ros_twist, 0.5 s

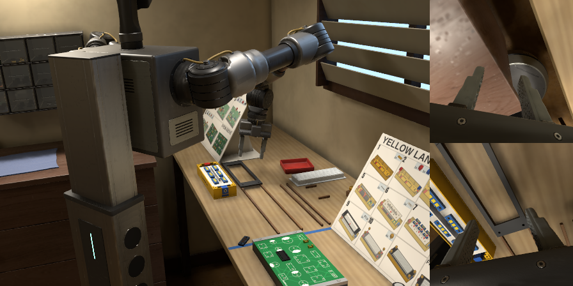R 435 -129 867, -14 11 -98, 61 -77 -18, 65. L 369 303 881, 0 0 -100, 21 -98 0, 47. Base. Camera -785 -954 1415, 74 60 -32, 61 -79 -6

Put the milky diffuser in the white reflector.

right_twist: {linear: {x: 0.062, y: -0.135, z: -0.001}, angular: {x: -0.01, y: -0.27, z: 1.48}}
right_gripper: {position: 0.071}
left_twist: {linear: {x: 0.000, y: 0.000, z: 0.000}, angular: {x: 0.00, y: 0.00, z: 0.00}}
left_gripper: {position: 0.047}
cmd_vel: {linear: {x: 0.000, y: 0.000}, angular: {z: 0.000}}
